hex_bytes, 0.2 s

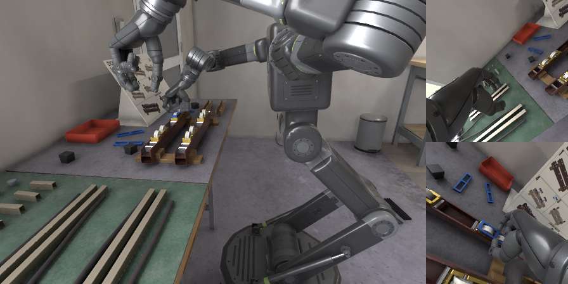R -145 284 976, 8 100 -3, -98 9 17, 11, tips 18 29 106, 18 64 107, 6 45 64, -10 42 57, -21 41 52. L -145 91 529, 0 100 1, 95 1 -32, 33, tips 15 -23 124, 24 -71 125, 6 -71 125, -10 -40 66, -22 -39 60. Base. Camera 1196, -1 38 92, 100 3 0

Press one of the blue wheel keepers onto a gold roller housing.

8018017BB800800800FFF8008008008008008008008008008008008008008008007FE7FA803800800800A63800800800800800800800800800800800800800800800800800800
